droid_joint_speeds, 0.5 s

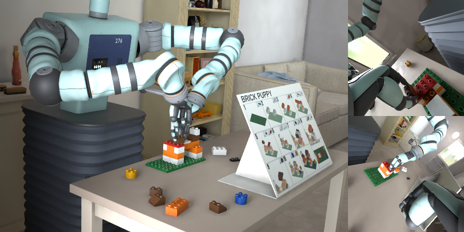R joints 65 47 -45 93 123 -90 -20, 501 -95 163, 1 -1 -100, -11 99 -1, 0, tips 18 37 67, 14 40 105, 5 37 62. L joints 88 58 -97 118 103 -33 -15, 382 55 93, 0 -2 -100, 6 100 -2, 16, tips 13 -18 104, 12 -57 105, 6 -38 53. Torso joints 216. Base. Camera 1219 -1027 467, -61 76 -22, 77 63 5

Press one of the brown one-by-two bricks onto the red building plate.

[0.00, 0.00, 0.00, 0.00, 0.00, 0.00, 0.00, 1.00, 0.000, 0.000, 0.000, 0.000, 0.000, 0.000, 0.000, 0.000, 0.000, -0.02, -0.01, 0.00, -0.02, -0.02, 0.01, -0.01, 0.98, 0.000, 0.000, 0.000, 0.000, 0.000, 0.000, 0.000, 0.000, 0.000, 0.000, 0.000, 0.000, 0.000]
